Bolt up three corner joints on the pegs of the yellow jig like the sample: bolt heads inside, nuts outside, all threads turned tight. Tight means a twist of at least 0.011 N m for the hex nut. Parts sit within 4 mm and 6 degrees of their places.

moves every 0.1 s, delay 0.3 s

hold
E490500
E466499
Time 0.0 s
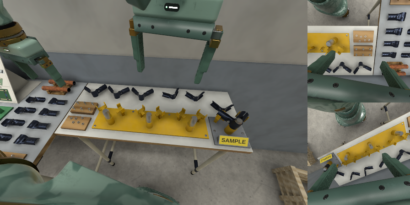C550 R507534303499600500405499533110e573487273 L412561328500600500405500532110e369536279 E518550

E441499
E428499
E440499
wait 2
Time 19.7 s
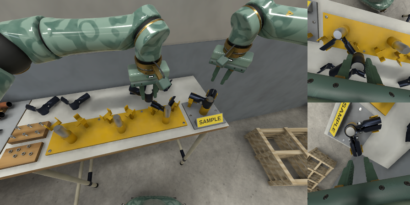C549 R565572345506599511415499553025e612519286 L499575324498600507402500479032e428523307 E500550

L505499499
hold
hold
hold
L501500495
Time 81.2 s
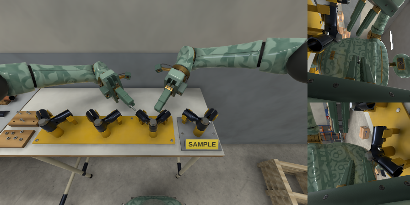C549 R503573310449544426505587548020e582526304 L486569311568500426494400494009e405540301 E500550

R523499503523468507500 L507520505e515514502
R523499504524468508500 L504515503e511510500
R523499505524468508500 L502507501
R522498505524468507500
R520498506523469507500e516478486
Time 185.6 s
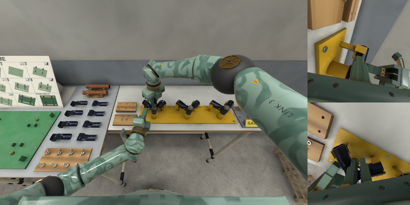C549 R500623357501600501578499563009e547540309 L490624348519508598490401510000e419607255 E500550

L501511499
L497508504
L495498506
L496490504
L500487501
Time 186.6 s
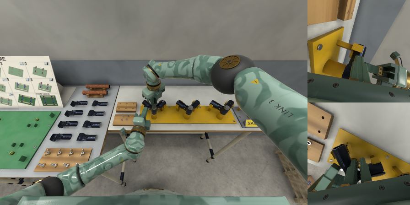C549 R501623357501600501578499563009e547540309 L490622348519508598491401510000e419607255 E500550

R496500496 L495499506
L496491505
L499486502
L504491497
L506500494
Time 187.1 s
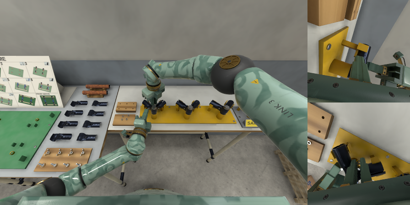C549 R500623357501600501578499563009e547540309 L490626348519508598490401510000e420607255 E500550

L505507495
L501511499
L497507504
L495498506
L495494506
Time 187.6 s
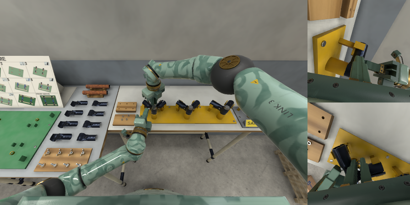C549 R500623357501600501578499563009e547540309 L491624347519508598490401510000e420607254 E500550

L499492502
L501492499
hold
L502497499
hold
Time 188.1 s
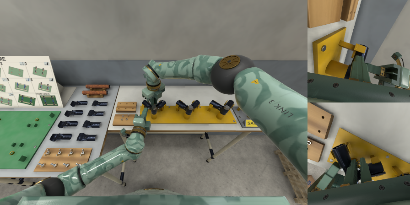C549 R500623357501600501578499563009e547540309 L490624348519508598491401510000e420607255 E500550

hold
L499499496
L499500494500501500518
L500501494
L500501496
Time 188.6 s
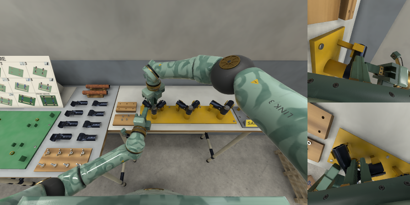C549 R500623357501600501578499563009e547540309 L490623348518508598490401510000e420607254 E500550

L500501498
R496499496
hold
hold
L500500503
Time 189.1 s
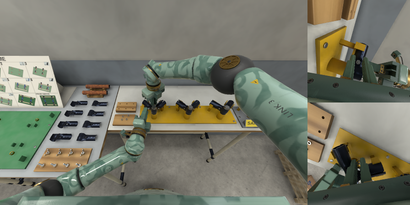C549 R500623357501600501578499563009e547540309 L490624346519509598491401511018e419607253 E500550

L501501507501500499500
L502502504
L503503497
L503503495
L503504495
L502507496
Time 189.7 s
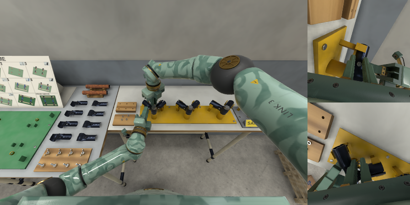C549 R500623357501600501578499563009e547540309 L491625348519507598490401509018e420607255 E500550

L500510496
L499508494
L497499495
L496490497
L495486503
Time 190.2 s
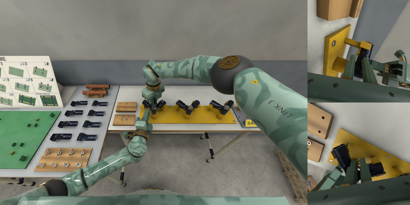C549 R500623357501600501578499563009e546540309 L492628346519507598490401509018e422608254 E500550

L496491508
L498499508
L501503503
L503504497
L504504495
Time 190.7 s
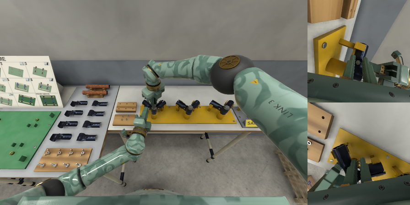C549 R500623357501600501578499563009e547540309 L491624347519508598490401510018e420607254 E500550

R496500495 L503504495
L502508496
L501510496499500501500
R496500496 L500508493
L499505490
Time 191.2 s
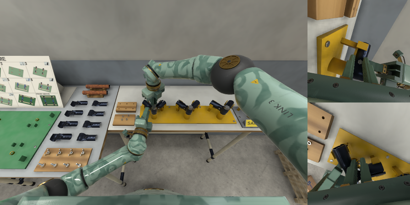C549 R500623357501600501578499563009e547540309 L492625347519507598490401509020e422608254 E500550

L496497496
L495486504
L496491508
L498499508
L501503503e502499505
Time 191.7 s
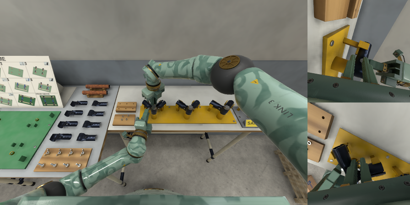C549 R500623357501600501578499563009e547540309 L491625345519508598490401510018e421608252 E500550

L504504497e502500502
L504504495
L502504495
L501508496
L501510497
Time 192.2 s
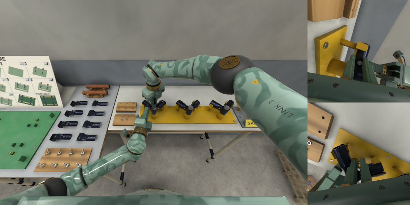C549 R500623357501600501578499563009e547540309 L492625348519507598490401509019e421607254 E500550

L500508493
L498505491
L496498495
L495486503
L495491502
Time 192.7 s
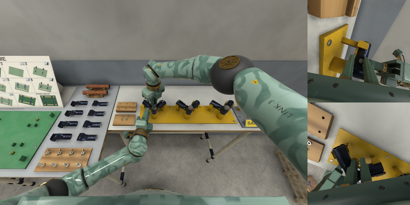C549 R500623357501600501578499563009e546540309 L492627346519507598490401509018e422608254 E500550

L496497500
hold
hold
hold
L500500501501500501500
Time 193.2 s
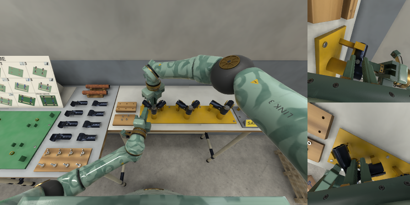C549 R500623357501600501578499563009e547540309 L490624346519508598491401510018e420607253 E500550

L501500503502500501500
L501499503502500501500
L501499502
L501499501
hold
hold
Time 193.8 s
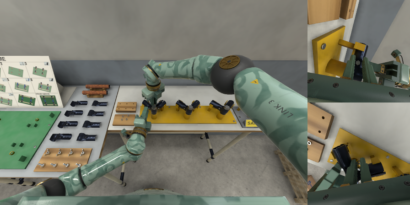C549 R500623357501600501578499563009e547540309 L491624347519506598492401508018e420607254 E500550

L499499499500500500482
hold
hold
hold
hold
hold
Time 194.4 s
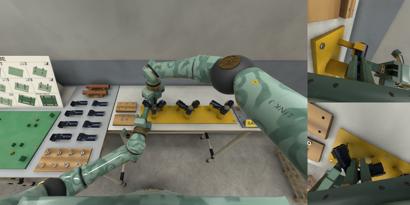C549 R500623357501600501578499563009e547540309 L491624348519506598492401508009e421607254 E500550

hold
L500499499503500503500
L500499499507500506500
L500499499508500508500
L500499499508500508500
L499499499508500508500
L499499499507500507500
L499499499504500505500
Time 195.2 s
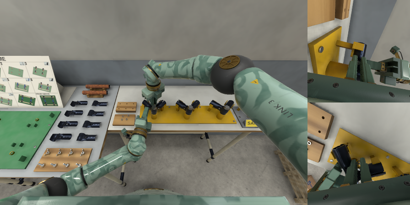C549 R500623357501600501578499563009e547540309 L491624348519500598500400500009e421607255 E500550

hold
hold
R496499495
L499499499500500500510
L499499499500500500509
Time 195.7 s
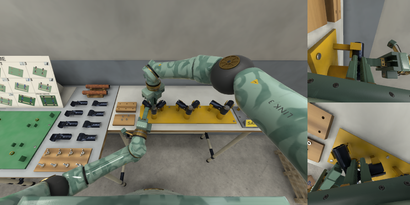C549 R500623357501600501578499563009e547540309 L491623348519492598510401490009e422607256 E500550

hold
L500499499
hold
hold
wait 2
R497498498 L499499494
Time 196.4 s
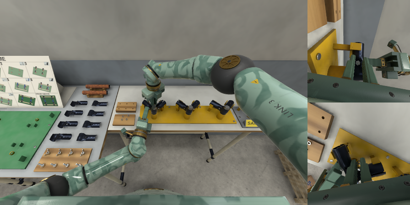C550 R500623357501600501578499563009e547540309 L491623348519492598510401490018e422607256 E500550

R498495500 L498497489
R500485502 L496491484
R501474503 L496483482
R502466503499499504500 L495473484499503504500e477494496
R501463501498499509500 L494467490496508510482
R499470496496499521500 L491471501492517520500
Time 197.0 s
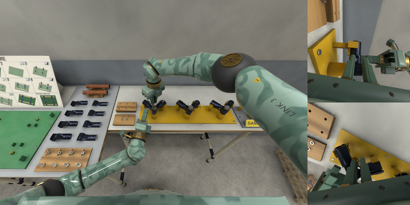C549 R500619358500600500578500563009e547539309 L490621343519492598510401490018e420607253 E500550

R497479492494499532500 L489478508489524528500e440452539
R498485491494501536500 L488483510488526530500e443436549
R499486492495504536500 L487485509488525530500e453426550
R499487492497506533500 L486487508488523528500
R500488492497509530500 L485489508489521526500
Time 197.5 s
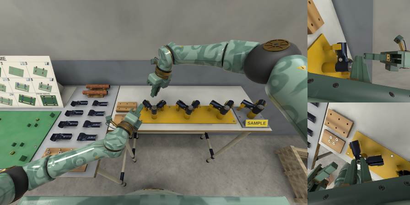C549 R500604356465594494571530564009e565532311 L486607342544515589540408496000e399596261 E500550

R501489493497510528500 L485489508489520524500
R503490494497512526500 L487490508489521525500
R503490494496515525500 L491493509489521525500
R504491493495516524500 L495495511489521526500e529430533
R508492491498519523500 L506502514488522529500e547446537
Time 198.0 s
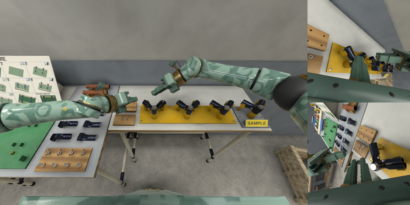C549 R500597353420560499551568553009e591549303 L479601346557557559576437487000e383556283 E500550

R512494490502522521500 L517509515487524532500
R516499487509524514500 L524514515486527534500
R520504485517524506500 L526514514486527533500
R518507484527519496500 L523510511488523527500
R515509485533513487500 L517507508491517520500
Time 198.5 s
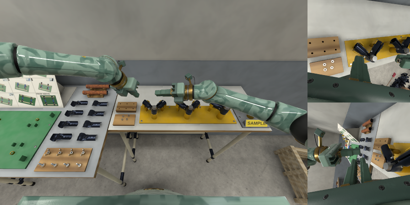C549 R504593348408525529535585538009e607567286 L481603352533592522589477460000e402526302 E500550

R510508488534506482500 L508504504496509511500
R507507492534502479500 L502502501499503504500
R505506494534501478500
R506507494534500478500
R506508493535501477500
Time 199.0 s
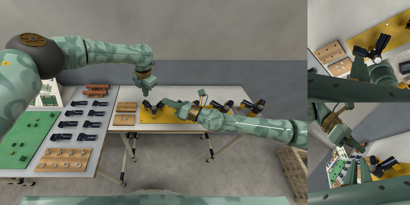C549 R512597341421513560559547566009e616566276 L490608357501600500576500435000e437529311 E500550

R506508494534502478500
R504507495527502483500
R503505496519501489500
R502502497510500494500
hold
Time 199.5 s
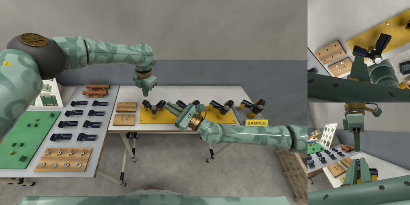C549 R516602338427505568565474571009e616567276 L490608357500600500576500435000e438529311 E500550

hold
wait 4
L501500500
hold
hold
hold
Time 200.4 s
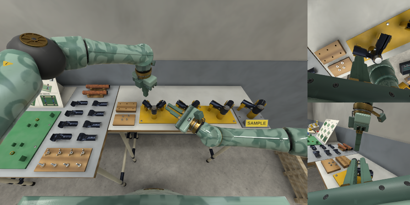C549 R517603337428502569563460567009e616568275 L490608357500600500576500435000e438529311 E500550

R498513503507501494500 L507505499
R495527507513502488500 L516512499
R493539511517503485500 L523520498
R493542512518502484500 L524525498500501501500e529518498
R494532508512501489500 L516527498
R496519504505501495500 L507525498
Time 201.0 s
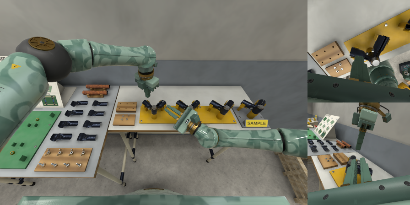C549 R516608339429501570559448562009e613571277 L494610357500600500576500435000e442532312 E500550

R498508502 L502517497
L501510496
L501504497
L502501497
hold
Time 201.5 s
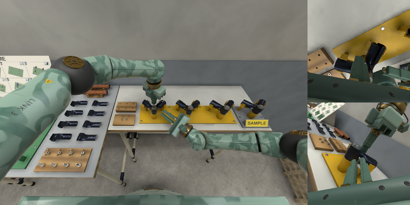C549 R513622343430500572551429549009e604579279 L501623356500600500576500434000e451541310 E500550

hold
hold
L501499499
L502499497
L503499496
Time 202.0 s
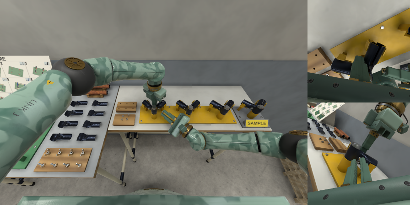C549 R513622343430500572551429549009e604579279 L501624355500600500576500434000e451542310 E500550

L503500496
L503500496
hold
hold
R499499502
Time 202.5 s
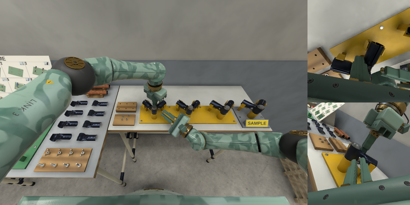C549 R513622343430500572551429549009e604579279 L502624354499600501576501435000e451541310 E500550

R497500505 L503500495
R495500506
R495500506
R496500504
R498500502
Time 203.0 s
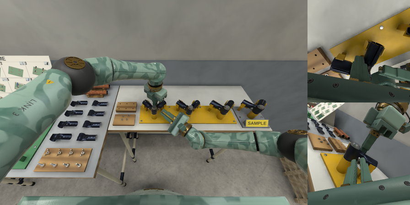C550 R512623344430500572551429549009e603579280 L502624354499600501576501434000e451541310 E500550

hold
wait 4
R501498498
L503500494
hold
hold
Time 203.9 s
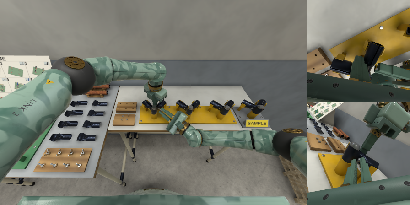C550 R511623347430500572551429549009e601580281 L502624354499600501576501434000e451541310 E500550

R499499500
R498500501
R498500501
R499499500
R499499500
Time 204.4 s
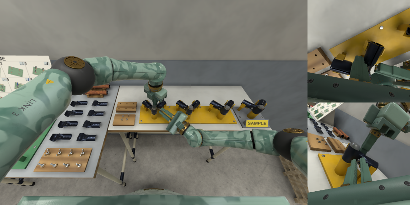C550 R511623347430500572551429549009e601580281 L502624354499600501576502435000e451541310 E500550

R499499500
hold
R500499499
hold
hold
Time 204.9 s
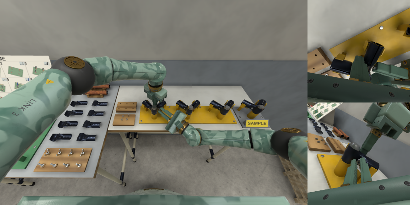C550 R510623348430500572551429549009e600580281 L502624354499600501576502435000e451541310 E500550

R500499499492500508500
R500499499477500523500
R500499499466500534500
R500499499463500538500
R499499500463500537500
R499499500462500537500
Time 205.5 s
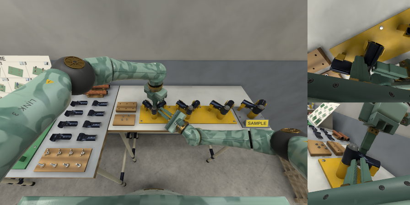C550 R509623348430500572560447559009e600581281 L502624354499600501576502435000e451541310 E500550

R499499500461500538500
R499499500462500538500
R499499500471501529500
R498499499485501514500
R498499499496500503500
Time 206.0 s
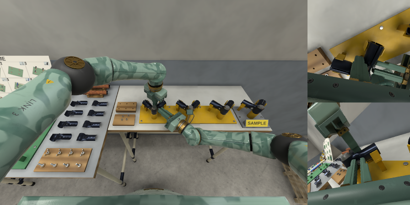C549 R509623348430500571565543563009e600583279 L502624354499600502576502435000e451541310 E500550

hold
L503500495
hold
hold
R500499498
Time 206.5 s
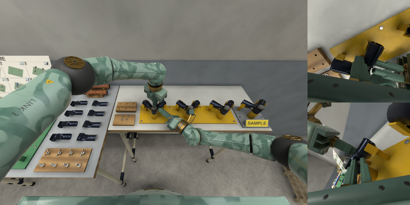C550 R509623348430500572549573547009e600584277 L502624354499600502576502435000e451541310 E500550

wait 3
R500499498 L503500494
hold
hold
R500499498500500500510
R500498498500500500509
hold
hold
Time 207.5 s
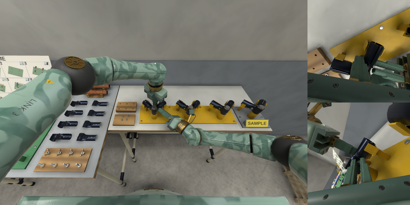C550 R509623348430501572549573547009e600584277 L502624354499600501576502435000e451541310 E500550

R502499497500500501500
R504498496500501502500
R505496495495507509500
R505494496487516520500
R505493497482524529500
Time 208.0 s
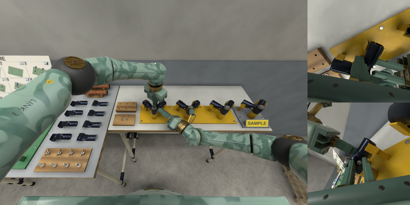C550 R510623348431500572549573547018e601584277 L502624354499600501576502435000e451541310 E500550

R506493498478528535500
R506497498478529536500e471532471
R504501499480526532500
R501503500486519522500
R498505501493509510500
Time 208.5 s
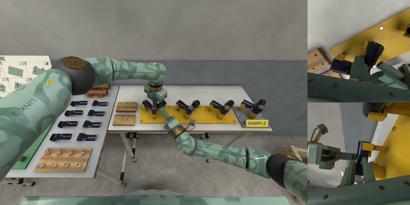C550 R512621346457498590524596514018e596595266 L502624354499600501576502435000e451541310 E500550

R497504502498503503500
hold
hold
hold
R502502497501500500482
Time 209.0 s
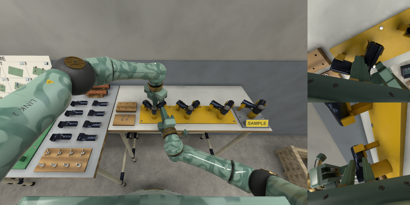C550 R512623347483508598490599490018e584604259 L502624354499600501576502435000e451541310 E500550

R503505496
R502504497
R500502500
R498501502
R497500502
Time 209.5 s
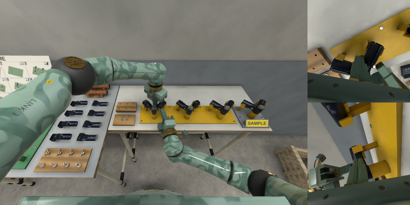C550 R513624346483507598490599491000e584604258 L502624354499600501576502435000e451541310 E500550

hold
hold
hold
hold
R498496498
